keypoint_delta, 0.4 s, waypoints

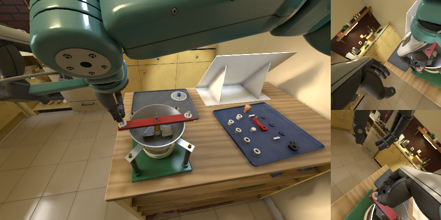R -125 215 225, 0 100 0, -31 0 95, 21, tips 15 27 124, 23 63 125, 6 64 125. L -235 137 211, 1 100 0, -17 0 -99, 35, tips 15 -22 124, 24 -72 125, 6 -72 125. Base. Camera 1300, 0 67 74, 100 0 0

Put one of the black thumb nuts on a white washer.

R499503500496500513504500487t501514497i499494498m500492497 L500500501501501499501501499t500500500i500500500m500500500 B500499500
